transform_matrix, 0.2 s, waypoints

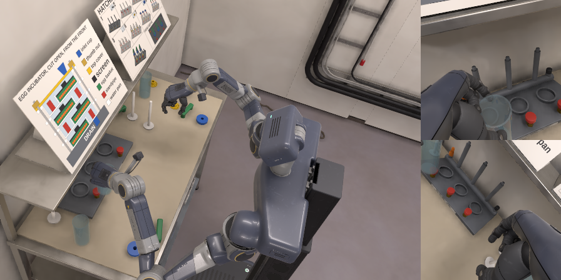R 464 -269 1118, -1 1 -100, 94 34 0, 25, tips 15 19 124, 15 74 125, 7 44 74, -10 40 66, -22 39 59. L 592 59 1057, 15 -51 -85, -98 1 -19, 33, tips 14 -12 125, 16 -76 126, 6 -44 67, -9 -40 60, -20 -38 54. Base. Camera 184 898 2344, 6 -66 -75, -94 -28 17
right matrix: -0.341 0.940 -0.006 0.464 0.940 0.341 0.006 -0.269 0.008 -0.004 -1.000 1.118; gripper: 0.025; thumb: 0.015 0.019 0.124; index: 0.015 0.074 0.125; middle: 0.007 0.044 0.074; ring: -0.010 0.040 0.066; little: -0.022 0.039 0.059
left matrix: -0.107 -0.982 0.155 0.592 -0.863 0.014 -0.505 0.059 0.494 -0.188 -0.849 1.057; gripper: 0.033; thumb: 0.014 -0.012 0.125; index: 0.016 -0.076 0.126; middle: 0.006 -0.044 0.067; ring: -0.009 -0.040 0.060; little: -0.020 -0.038 0.054
base: 0.000 0.000 0.000

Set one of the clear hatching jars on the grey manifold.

right matrix: -0.341 0.940 -0.007 0.464 0.940 0.341 0.006 -0.269 0.008 -0.004 -1.000 1.118; little: -0.021 0.039 0.059
left matrix: -0.072 -0.974 0.216 0.636 -0.866 -0.047 -0.498 0.061 0.495 -0.222 -0.840 1.061; gripper: 0.018; thumb: 0.017 -0.040 0.120; index: 0.019 -0.050 0.119; ring: -0.010 -0.040 0.060
